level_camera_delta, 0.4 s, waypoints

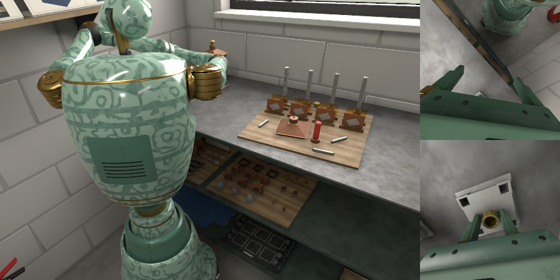R -199 588 1376, 0 100 0, -69 0 -73, 42. L -202 508 1131, 1 100 0, -100 1 1, 110. Base. Camera 1497, -3 54 84, 100 6 0

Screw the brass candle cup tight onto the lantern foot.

R499500500499403500500 L500500500500500501500 B500500500
